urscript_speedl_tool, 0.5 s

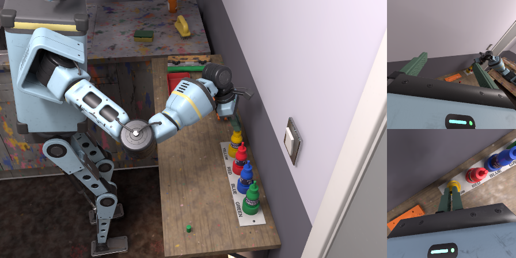R 148 861 954, 36 93 -8, -22 0 -98, 6. L -75 585 1531, 83 11 -55, -53 -13 -84, 110. Base. Camera 1898, 0 68 74, 100 0 0

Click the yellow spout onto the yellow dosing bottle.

speedl(in_tool([0.000, 0.001, 0.003, 0.00, -0.02, 0.01]), a=5) # right
rq_move(255) # right
speedl(in_tool([0.000, 0.000, 0.000, 0.00, 0.00, 0.00]), a=5) # left
rq_move(0) # left
set_base([0.000, 0.000, 0.000])
